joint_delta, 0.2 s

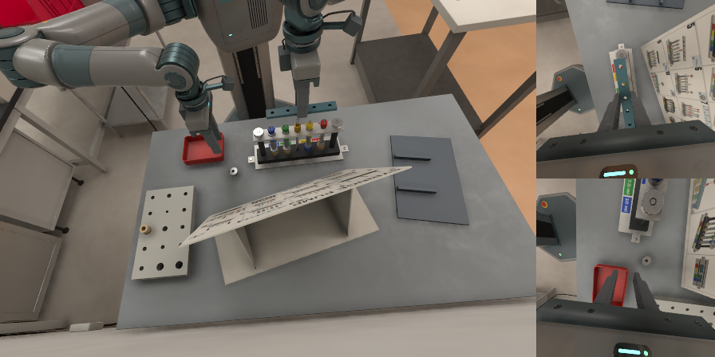R joints 110 46 -104 118 -77 85 -6, 524 -226 88, 0 0 -100, 97 -25 0, 36. L joints 109 15 -88 87 108 -98 -31, 597 6 203, 0 0 -100, 97 -25 0, 23. Torso joints 574. Camera 992 -162 659, -47 6 -88, 32 94 -10

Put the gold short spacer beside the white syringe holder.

R529424522443550517518500 L498564504559501494496477
